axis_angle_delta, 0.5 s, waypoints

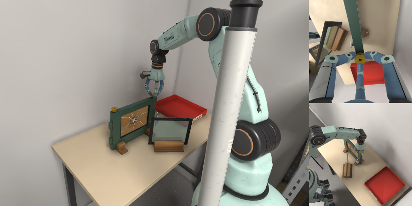R 532 22 1010, -1 0 -100, 93 -37 -1, 23, tips 0 -20 145, 16 9 145, -17 9 145. Base. Camera -271 521 1450, 75 -47 -46, -48 -87 11

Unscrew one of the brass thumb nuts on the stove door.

position: 0.0 0.0 0.0; rotation: 0.00 0.00 1.00 68.1; gripper: 0.9; thumb: 0.0 1.2 -0.6; index: -1.7 -0.9 -0.9; middle: 1.8 -0.9 -0.9
base: 0.0 0.0 0.0
